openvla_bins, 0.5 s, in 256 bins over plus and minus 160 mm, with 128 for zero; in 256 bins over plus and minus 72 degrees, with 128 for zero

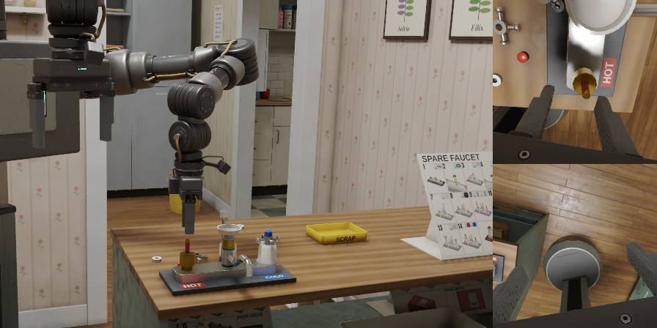R -270 -43 978, -4 98 19, -65 12 -75, 110. L -134 140 1430, -4 98 19, 21 19 -96, 46. Base. Camera 550, 4 -98 -19

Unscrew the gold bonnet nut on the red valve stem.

128 128 128 128 128 128 255 128 132 119 128 132 129 106 128 128 128
